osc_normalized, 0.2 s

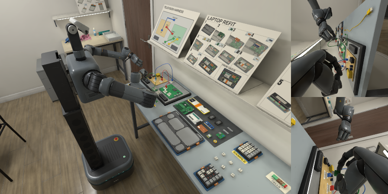R 532 70 117, 69 6 -73, 28 90 34, 1, tips 17 33 108, 25 56 110, 6 45 63, -14 43 56. L 603 297 114, 70 -32 -64, 26 95 -19, 0, tips 14 -44 107, 24 -50 108, 6 -44 69, -13 -41 62. Base. Camera -11 -1042 877, 33 71 -62, 89 -46 -6

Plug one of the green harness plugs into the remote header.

[0.109, -0.243, -0.024, -0.090, -0.178, 0.102, 1.00, 0.000, 0.025, -0.018, -0.006, -0.025, -0.025, 0.000, 0.000, 0.000, 0.000, 0.000, 0.000, 0.000, 0.000, 0.000, 0.000, 0.000, 0.000, 1.00, 0.013, -0.067, -0.036, 0.000, 0.063, -0.042, 0.000, 0.000, 0.011, -0.001, 0.007, 0.015, 0.000, 0.000, 0.000]
